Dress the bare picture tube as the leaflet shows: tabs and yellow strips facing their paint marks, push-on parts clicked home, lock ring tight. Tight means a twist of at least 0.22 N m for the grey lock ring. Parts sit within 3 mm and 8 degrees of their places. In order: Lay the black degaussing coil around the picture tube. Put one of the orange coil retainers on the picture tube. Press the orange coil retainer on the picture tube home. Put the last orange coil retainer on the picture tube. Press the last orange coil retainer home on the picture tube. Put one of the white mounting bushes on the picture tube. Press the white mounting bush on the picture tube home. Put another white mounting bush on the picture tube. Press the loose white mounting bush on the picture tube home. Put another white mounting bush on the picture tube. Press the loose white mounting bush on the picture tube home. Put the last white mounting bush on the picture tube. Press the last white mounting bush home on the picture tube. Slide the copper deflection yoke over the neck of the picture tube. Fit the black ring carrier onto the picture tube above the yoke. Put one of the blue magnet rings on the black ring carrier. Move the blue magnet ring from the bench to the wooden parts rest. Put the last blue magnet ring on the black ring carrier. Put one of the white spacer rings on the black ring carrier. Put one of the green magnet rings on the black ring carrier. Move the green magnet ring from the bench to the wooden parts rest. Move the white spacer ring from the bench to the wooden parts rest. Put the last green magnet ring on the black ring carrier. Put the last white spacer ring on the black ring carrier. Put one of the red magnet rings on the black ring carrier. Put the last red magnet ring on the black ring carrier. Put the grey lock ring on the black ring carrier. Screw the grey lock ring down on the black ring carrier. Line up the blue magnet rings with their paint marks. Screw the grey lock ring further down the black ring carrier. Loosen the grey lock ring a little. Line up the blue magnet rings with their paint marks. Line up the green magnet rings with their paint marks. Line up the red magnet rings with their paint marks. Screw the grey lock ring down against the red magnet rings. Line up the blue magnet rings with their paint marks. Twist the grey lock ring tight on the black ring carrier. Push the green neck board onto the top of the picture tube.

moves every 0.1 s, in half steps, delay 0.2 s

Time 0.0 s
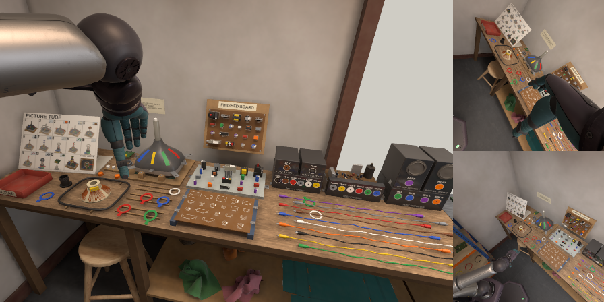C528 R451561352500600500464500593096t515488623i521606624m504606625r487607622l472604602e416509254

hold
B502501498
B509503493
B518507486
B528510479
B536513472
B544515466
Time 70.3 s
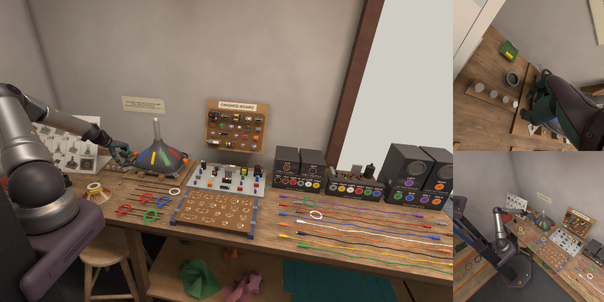C528 R371663519524597491537500593014t515527624i515568625m507543574r490540566l478540559e330559431

R501530497
R501524497
R499516498t500504500i500495500
R501512497
R501508497t500504500i500495500
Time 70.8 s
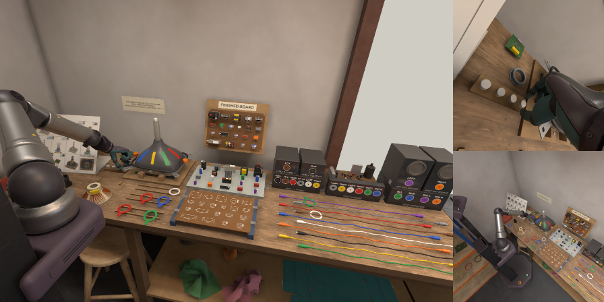C528 R371670519524597491537500593014t515527624i515568625m507543574r490540566l478540559e329563433

Rt500504500i501495500
Ri501495500
Rt500504500i501495500
Rt500502499i500496499
Rt500506498i501492497m500500498r500500498l501500498
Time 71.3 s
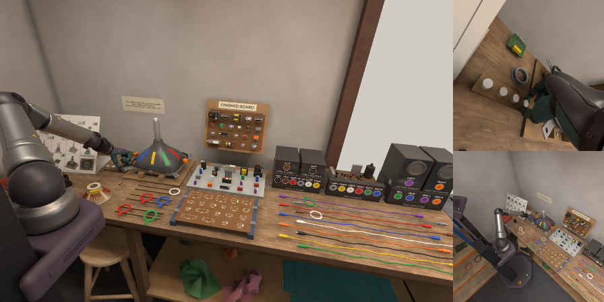C528 R371671520524597491537500593006t515532625i515562626m507543574r490540566l478540559e329564433

Rt501509497i502489496m500500497r500500497
Ri502490497m500500497l501500497
R501490497t501510497m500500497r500500497
R501476497m500500497r500500497l500500498
R501454497t501508498i501492498m500500497r500500497l500500498
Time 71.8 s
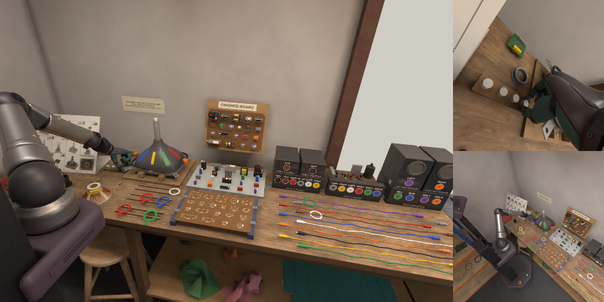C528 R371672519524597491537500593004t515532624i516560625m507543571r490540564l479540557e329564433

R502432499t500504499i500494498m500500497r500500497l500500498
R505416507i500495499m500500497r500501498l500501498
R510404515500502500500t500504499
R520402529m499500500r500502500l500501500
R527406541500504500500
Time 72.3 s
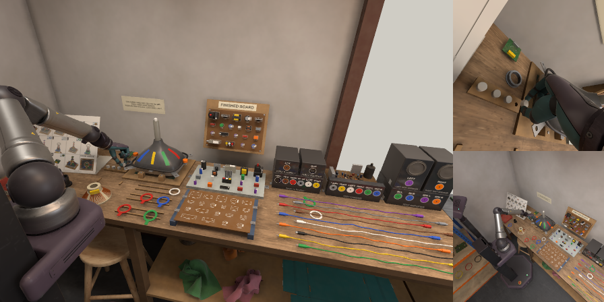C528 R371661520524597491537500593005t515532624i515561626m507544567r490540560l478540554e331555430

R534420555500506500500
R543436567
R550460579500506500500
R556480590500506500500
R556504596500506500500
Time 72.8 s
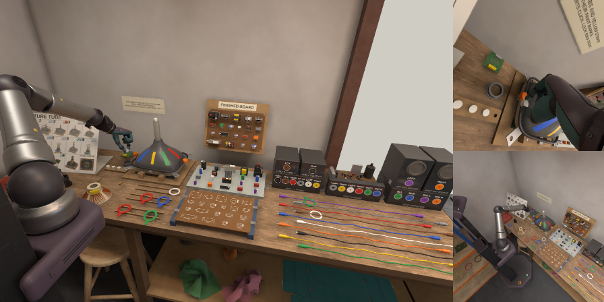C528 R377645530524597490540500592005t515532624i515561626m506544567r490542560l478541554e340551434

R555520599500506500500
R548536595i501495498
R539544590503504501500m500500501
R528548577503504501500
R518546564
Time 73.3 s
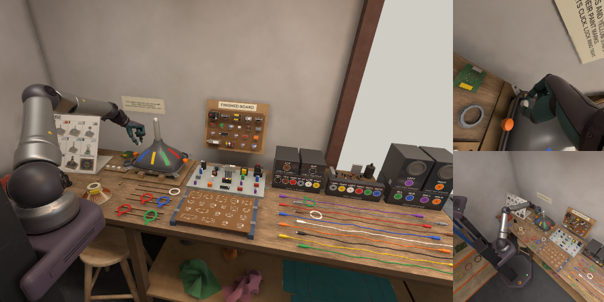C528 R387647549524596488543501590005t515532624i516560626m506544567r490542560l478541554e352566449

R510534541
hold
Rl501499501
hold
hold
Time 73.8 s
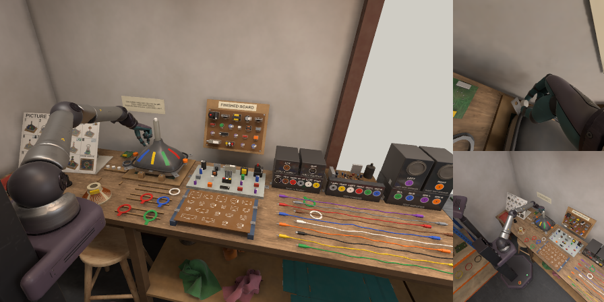C528 R390655559523597488545500589005t515532624i516561625m506544568r490542560l478541554e359578455

hold
R502504499499500496500
R500512500497500493500
R500518500
R501522497
R501518497
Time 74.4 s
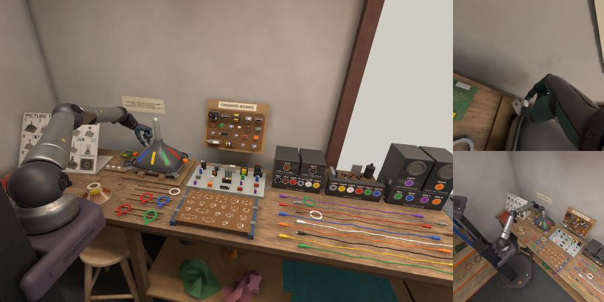C528 R390656560525596488545500590005t515532624i516561625m506544568r490542560l479540555e359581455

R503518497
R501514497
R501510497
R501506497
hold
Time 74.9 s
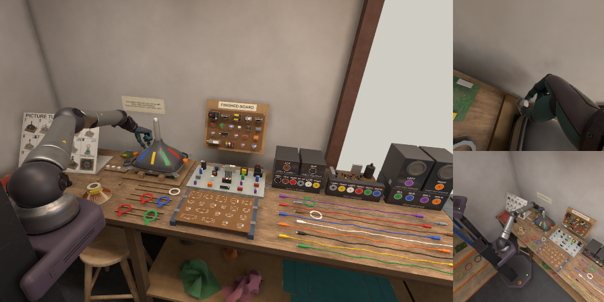C528 R390660560526596487545500589005t515532624i516561625m506544568r490542560l479540555e360583456

hold
hold
Rt500503499i500497499
R501500497t500501500i500499500
Rt500499500i500501500
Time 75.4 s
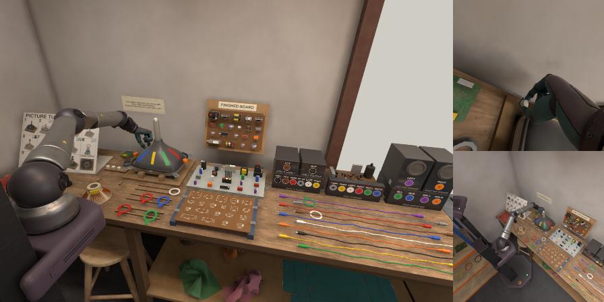C528 R390660560526596487545500589005t515532624i516560625m506544568r490542560l479540555e360584456

R501496497t500497500i500503500
R501488497t500496500i500504500
R503480497501500502500
R504472494508500514500t500499500i499503500m500500502r500500502l500500502
R505468490513500529500r500498503
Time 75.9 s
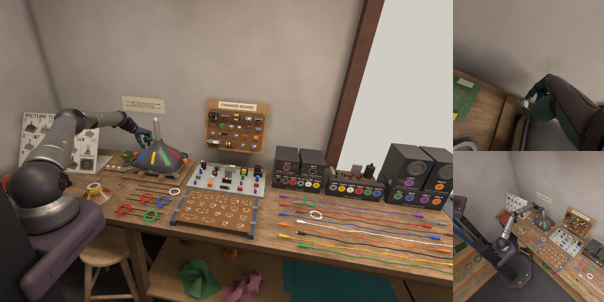C528 R390660560526596487545500589010t515528624i516564625m506544568r490542560l479540555e360583456

R505476479520500541500m500501503r500499504l500500503
R503486469522500545500t500499500m500500502r500499503
R499498464516500535500m500500502l500500502
R497504469m500500502r500500502
R495510481m500500502
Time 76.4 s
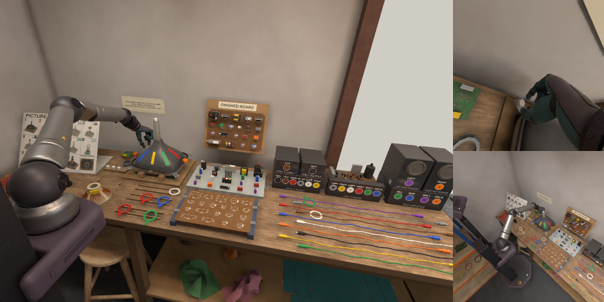C528 R390656557506600497545500589012t515528624i515566625m506544571r490540564l479540558e362567453

R498514488m500500502l500499501
R500514494m500500502
R501516497
R501520497
R500524496
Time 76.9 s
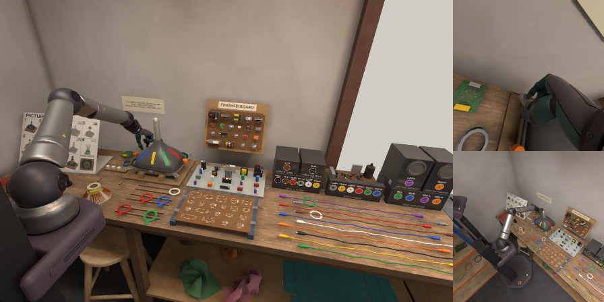C528 R389658555500600500545500590013t515527624i515566625m506543574r490540566l478539560e363564452

R500524496
R500522494i500502501
Ri500503501
hold
Ri500504501
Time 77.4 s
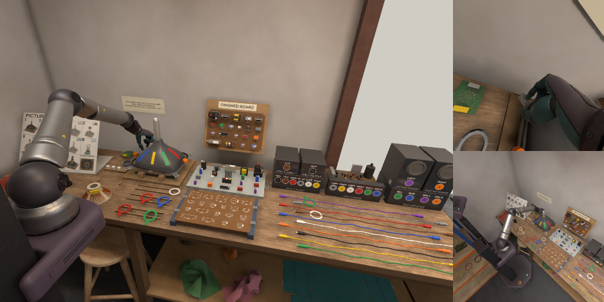C528 R389658555500600502545498589011t515527624i515564624m506544574r490540566l478539560e363565452

Ri500505502
R499518492
R499502492i500506502
R496482491
R477470479496494501500i499506501
R455460466498488501500t500499500i499505501
R433462442500478500500i499500500
R420476426500470500500i500498499
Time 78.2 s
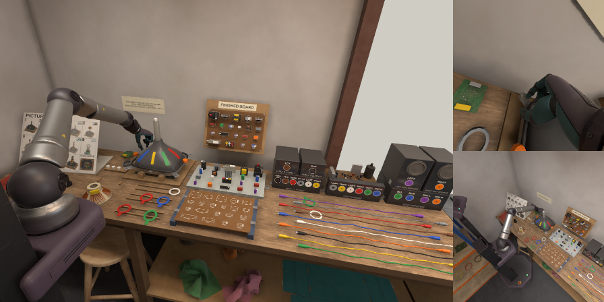C528 R387656554500600500543500590014t515527624i515570626m506544574r490540566l478539560e361561450

R415494408500464500500i500497499
R418510399500458500500
R430524392500458500500
R441532392500460500500
R457534399500468500500
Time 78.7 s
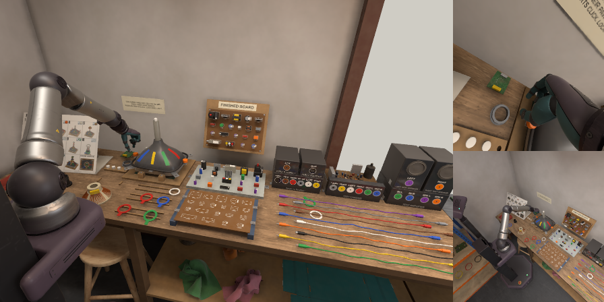C528 R371654538500600500523500597014t515526624i515568625m506544574r490540566l478539560e360546441

R467532414498474501500
R480522441
hold
hold
hold
